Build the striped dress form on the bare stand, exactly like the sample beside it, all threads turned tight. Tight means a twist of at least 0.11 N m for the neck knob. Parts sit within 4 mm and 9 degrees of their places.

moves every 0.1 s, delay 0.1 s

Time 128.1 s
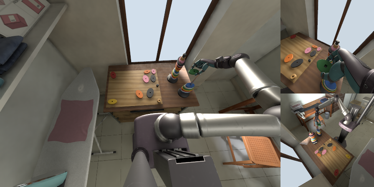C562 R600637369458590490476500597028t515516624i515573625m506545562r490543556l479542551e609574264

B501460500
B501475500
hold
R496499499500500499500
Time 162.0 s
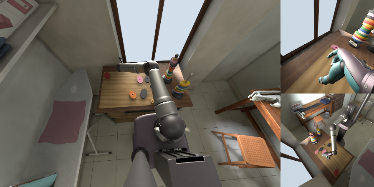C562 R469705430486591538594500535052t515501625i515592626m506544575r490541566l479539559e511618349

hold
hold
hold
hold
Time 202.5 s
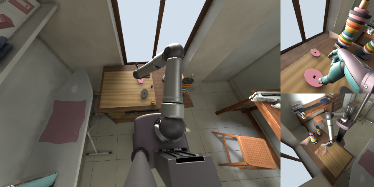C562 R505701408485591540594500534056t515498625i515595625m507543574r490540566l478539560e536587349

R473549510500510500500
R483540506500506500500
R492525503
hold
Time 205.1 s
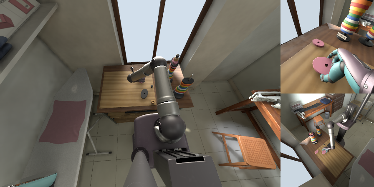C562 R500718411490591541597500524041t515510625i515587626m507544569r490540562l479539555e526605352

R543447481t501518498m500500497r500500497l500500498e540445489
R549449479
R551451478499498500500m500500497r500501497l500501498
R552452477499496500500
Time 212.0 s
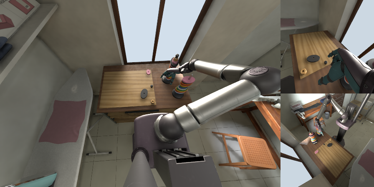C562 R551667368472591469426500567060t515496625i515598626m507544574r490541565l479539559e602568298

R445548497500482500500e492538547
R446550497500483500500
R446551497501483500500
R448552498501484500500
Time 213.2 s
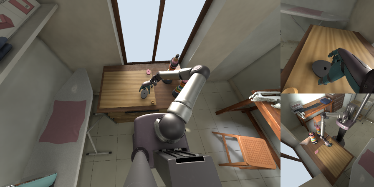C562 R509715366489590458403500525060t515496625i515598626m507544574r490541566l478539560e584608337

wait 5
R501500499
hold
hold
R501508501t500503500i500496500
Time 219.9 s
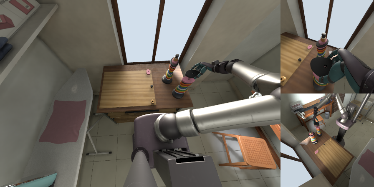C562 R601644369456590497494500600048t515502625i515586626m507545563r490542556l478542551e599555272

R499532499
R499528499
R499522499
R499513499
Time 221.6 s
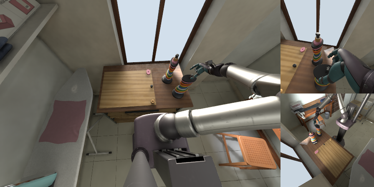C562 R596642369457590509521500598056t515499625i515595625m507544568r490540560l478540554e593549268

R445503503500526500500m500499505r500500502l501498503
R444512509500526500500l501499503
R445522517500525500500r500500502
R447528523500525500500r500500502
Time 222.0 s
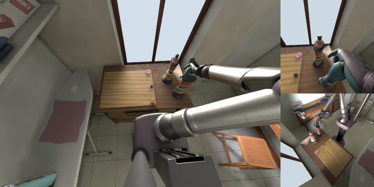C562 R579644372462590521549500587055t515499625i515595625m507543573r490540563l479538558e581539270

R449534529500525500500r500500502l500500501
R450538532500525499500m500500501r500500502l500500501e487514575
R452542535499525499500e492526581
R454544536499524499500
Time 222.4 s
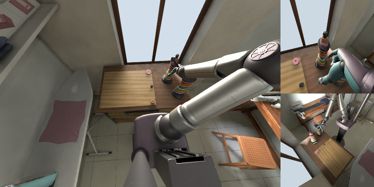C562 R563655382469590531572500570055t515499625i515595625m507543574r490540565l478539559e575539289

R456545538499522499500
R458545540500521499500
R460545542500519499500
R461544543500518499500
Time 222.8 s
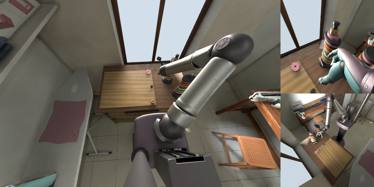C562 R547672397479590538588501547055t515499625i515595625m507543574r490540566l478539559e570557322

R464544545500517499500
R466544547500516499500e467561554
R469544549500515500500e466563547
R471544549500514500500e464565541
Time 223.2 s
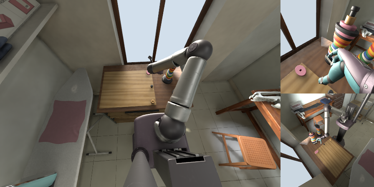C562 R536687413488591541596500529055t515499625i515595625m507543574r490540566l478539559e560576341

R472544550500513500500e460567535
R473546550500513500500
R475548548500512500500
R478548544501511500500
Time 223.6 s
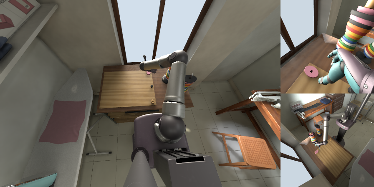C562 R527702430494591541599500514055t515499625i515595625m507543574r490540566l478539559e546599351

R484544533501508500500
R490537522501505500500
R496523511501503500500
R499511505
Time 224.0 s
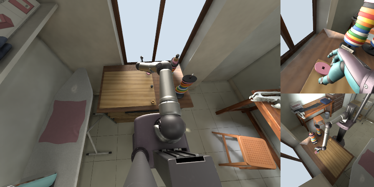C563 R523715438497591542600500507055t515499625i515595625m507543574r490540566l478539559e537615353

hold
hold
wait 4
R502499499
R503499499
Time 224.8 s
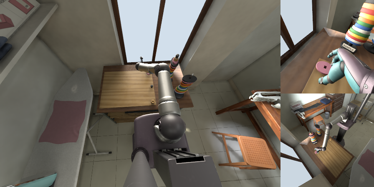C562 R522717439497591542600500506055t515499625i515595625m507543574r490540566l478539559e534619353

hold
hold
hold
R501508499t500504500i500496500
R501516499
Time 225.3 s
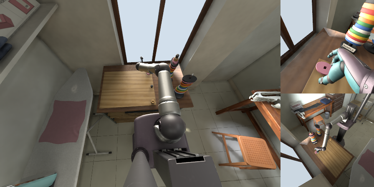C562 R523717439497591542600500506055t515499625i515595625m507543574r490540566l478539559e535619353

R501519499t500504500i500496500
R501514499t500504500i500496500
R501507499i500496500
Rt500504500i500496500
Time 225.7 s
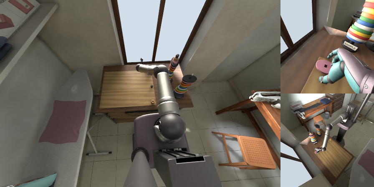C563 R523722439497591542600500506048t515503625i515590625m507543574r490540566l478539559e533623352

Rt500503500i500496500
Rt500504500i500495500
Ri500495500
Rt499504500i500495500
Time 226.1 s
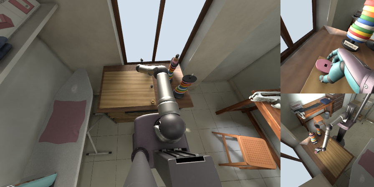C562 R523723439497591542600500506043t516506625i515585625m507543574r490540566l478539559e533624352

Ri500501500
Rt499503500i500502500
Rt499503500
Rt499504500
hold
Rt499504500
Rt499504500
hold
Rt499504500
hold
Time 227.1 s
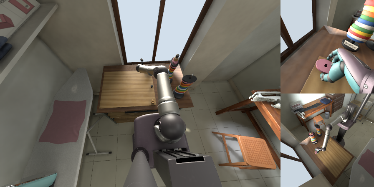C562 R523722439497591542600500506035t515514625i515584625m507543574r490540566l478539559e533624352

hold
Rt499504500
hold
R501498499
R502486496500497500500t499504500
R505472491500493500500
R509456483500487500500t500504500
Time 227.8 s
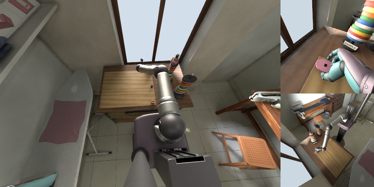C563 R523719438496591542600500509031t515517625i515584625m507543574r490540566l478539559e536619353

R513449475500481500500t500504500
R516448470500477500500t500504500
R517450467500475500500t500504500
R516454466500475500500t500505500
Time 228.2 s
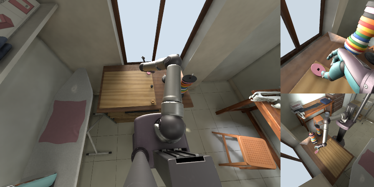C562 R527704432488590541596500529027t515521625i515584625m507543574r490540566l478539559e546601351

R516456466499475500500t500505500e540442472
R516458467499475500500t500505500
R516459468499475500500t500505500
R516459468500474500500t500505500
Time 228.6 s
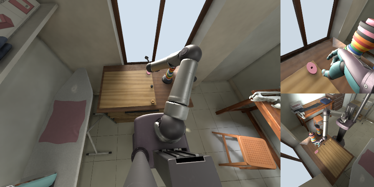C562 R532688420476591535582500558021t515528625i515584625m507543574r490540566l478539559e562576340

R516459469500474500500t500505500
R517459469500474500500t500504500
R518459470500475500500t500505500
R519458471500475500500t500505500
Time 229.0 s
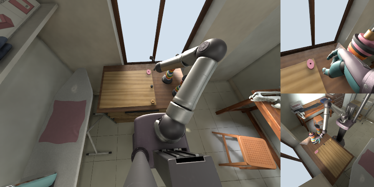C562 R536676411468591527564499577016t515533625i515584625m507543574r490540566l478539559e569565330

R521457473500475501500t500505500
R522456474499474501500t500505499
R525455476499474500500t500505499
R527454478500474500500t500505500
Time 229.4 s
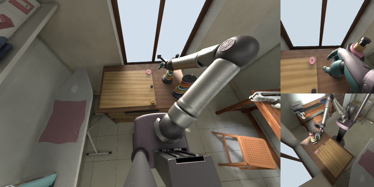C562 R544660401461591515536500593009t515539624i515584625m507543574r490540566l478539559e576550310

R531452480500475500500t500503500
R537451479500476501500e503482461
R542451477500477501500t500506498i500493500m500500499r500500499e501484464
R545454472500481501500t499501500i500495500m499500500r501500500e502487465
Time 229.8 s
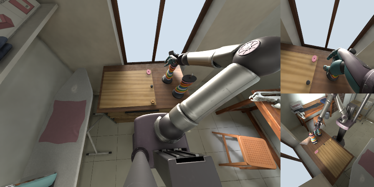C562 R553647395458591505512500599006t515542624i515584625m507543574r490540566l478539559e577544299

R548458467500485500500i500495500
R550464461500490500500t500498501i500495500r500500501
R551471457500493500500i500495500
R554480456i500495500
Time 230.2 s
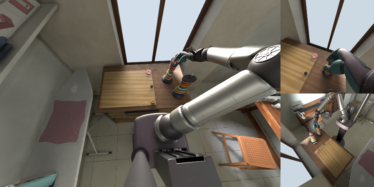C562 R572632382458591498495499600001t515543625i515576626m506543574r490540566l478539559e577539284

R557490458i500494500
R559503465i500494500
R559515473i500494500
R551522483i500494500
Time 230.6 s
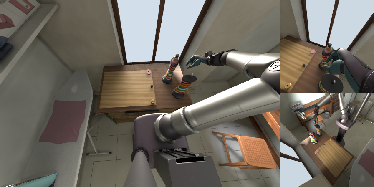C562 R591631371458591498493499600000t515543625i515569626m506543574r490540566l478539559e582541278

R540523490499500500500i500494500
R523516496i500494500
R511508498i500494500
R502502499i500494500
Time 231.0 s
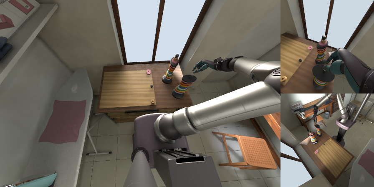C562 R601637368458591497493500600000t515543625i516563626m506543574r490540566l478539559e588545278

Ri501493500
Ri501493500
Ri501493500
Rt500502499i500495499
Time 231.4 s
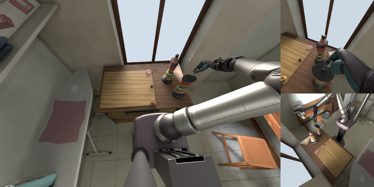C562 R601638368458591497493500600000t515542625i516555626m506543574r490540566l478539559e588546278

Rt501510496i502489496m501500498r500500498l500501499
R498499499m501500497r500500497l501501497
R497499499t501505498i501495498r500500497
Rt500505499m500500497r500500497l501500498
Rt500504499i500496499m500500497r500500497l500501498
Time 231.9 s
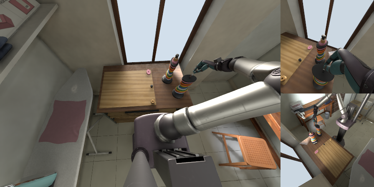C562 R601638368458591497493500600000t515543624i517554626m507543572r490540564l479540557e588546278

Rm500500497r500501498
Rr500501498
hold
R498495502500501500500t500500499i500499499r499500500
R497486505500502500500t500485501i499513501m500500503r500500502l500500502
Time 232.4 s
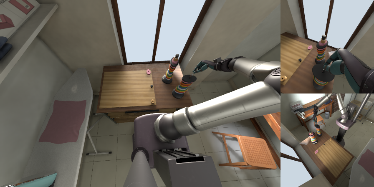C562 R601638368458591497493500600000t515543625i516554626m507543568r490541560l479541555e588546278

R488481513500505500500t500472501i499527501m500500505r500498503
R474482524500508500500t500467500i499530500m500500505r500498504
R460489533500511500500m500500502r500499503l500500502
R450497537500513500500m500500502
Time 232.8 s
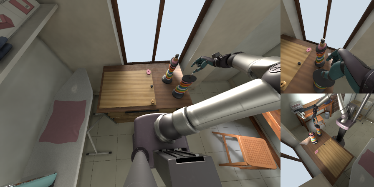C562 R596632374458591500500500600033t515514625i515581627m507543573r490539564l478541557e584543280

R445504538501513500500r500501501
R442510537501513500500r500501501l500499501
R442514535501513500500t500501500i500500499
R442519533500514500500t500501500
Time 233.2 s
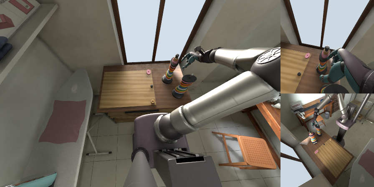C562 R579634387458591506514500599043t515507624i515586626m507543575r490540566l478540559e578540285

R447522529500516500500l501499501
R453525525500520499500
R462526519500523499500
R470526515501524499500
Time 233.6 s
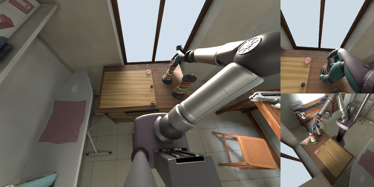C562 R562642397460591513533501594041t515508624i515586625m507543575r490540566l479539560e571539294

R476525512501524500500
R481525510501525500500
R484524508500525500500
R486523507500525499500
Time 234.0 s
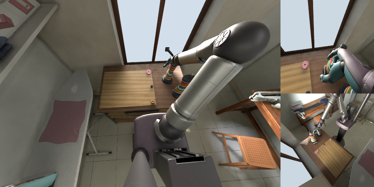C562 R553651402466590526561500579042t515508624i515586625m507543575r490540566l479539560e557539307

R487524507500524499500
R487526508500524499500
R486529510500525500500e470519534
R484532513500525500500
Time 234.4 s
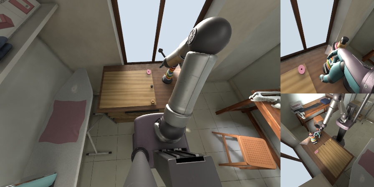C562 R550659405473590533578500562042t515508624i515586625m507543575r490540566l479539560e546542315

R481536516500525500500
R478542521500524499500
R474546526500523500500
R472550531500520500500
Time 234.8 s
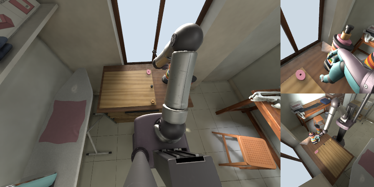C562 R543673413485591540594500535042t515508624i515586625m507543575r490540566l479539560e536555331

R471551534500517500500
R471552536500513500500
R471551536500511500500
R472551536500509500500
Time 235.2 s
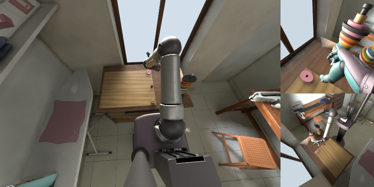C562 R535688423492591541598500519042t515508624i515586625m507543575r490540566l479539560e531570342

R474552535500508500500
R475554534500507500500
R480551528501506500500
R486544519501504500500
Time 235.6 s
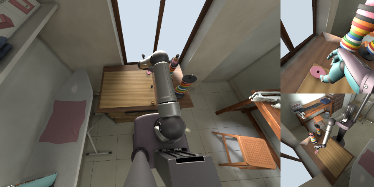C562 R526706435496591541600500510042t515508624i515586625m507543575r490540566l479539560e525594350

R493530510
R498516504
hold
hold
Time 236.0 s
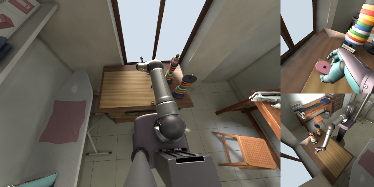C562 R523716439497591542600500507042t515508624i515586625m507543575r490540566l479539560e522611352

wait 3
R502499499
hold
hold
R503508500t500504500i500494500
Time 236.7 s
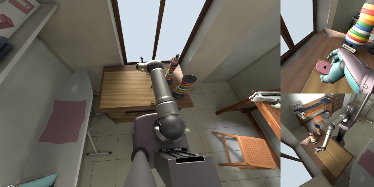C562 R523716439497591542600500507042t515508624i515586625m507543575r490540566l479539560e522611352

R503517500
R503520500t500504500i500494500
R501514500t500504500i500495500
R501507499i500495500
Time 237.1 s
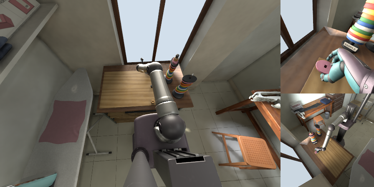C563 R524721439497591542600500507034t515512624i515580625m507543575r490540566l479539560e522616352

Rt500503500i500495500
Rt500504500i500496500
Rt500503500i500498500m500500499
Rt500510499i501492499m500500498r500500498l500501498
Rt501516498i502485498m500500497r500500497l501500497
Rt501518497i502484497m500500497l501500497
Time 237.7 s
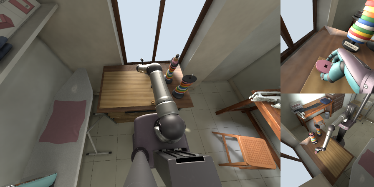C562 R524722440497591542600500507030t515514625i515576625m507543574r490540566l479539559e521618352

R501500499t501519497i502483497m500500497r500500497l501500497
Rt500520497m500500497r500500497
Rt500519497m500500497l500500498
Rm500500497r500500497l500500498
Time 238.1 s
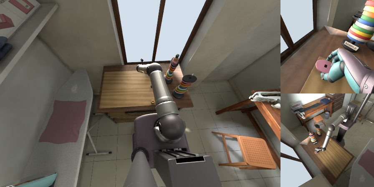C562 R524722440497591542600500507029t515515624i516574625m507543569r490540561l479539555e521618352

hold
Rt501519497i501483496m500500497r500501497l500501498
R501498499
R502486497500499500500m500500497r500501498l500501498
R503471494500498500500
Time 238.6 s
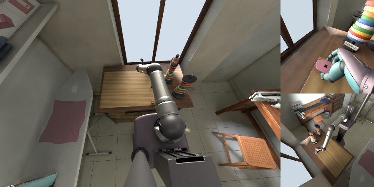C562 R524722439497591542600500507028t515515624i515574625m507543565r490541558l479540552e522617352

R505452489500494500500e506439497
R507444483500491500500m500501499r499501499l500501499e508429494
R506455485500492500500
R504475490500495500500
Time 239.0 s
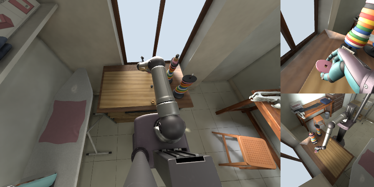C562 R525708436494591542599500514029t515515624i515574625m507544563r490542557l478541551e524596351

Rm500501499r500502499
hold
hold
hold
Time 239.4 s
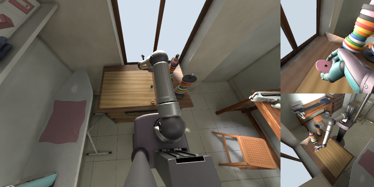C562 R526704435493591542599500517029t515515624i515574625m507545562r490543556l478542551e524594350

R505478489500494500500
R510458479500487500500
R517441471500481500500
R521439468500477500500
